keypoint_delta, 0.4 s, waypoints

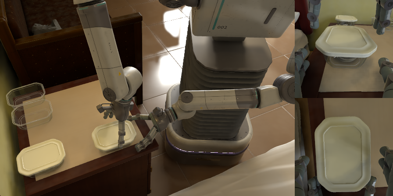R -120 799 583, -26 96 -11, -39 0 92, 126, tips 0 -73 146, 12 72 147, -12 73 146. L -52 848 604, -90 23 -36, -37 0 93, 126, tips 0 73 146, 12 -73 147, -12 -73 146. Camera 1424, 0 73 68, 100 -1 0

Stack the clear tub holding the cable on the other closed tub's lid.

R507517503487495494487496494t500499499i500500500m500500500 L547465499500500500500500500t500501500i500499499m500499500
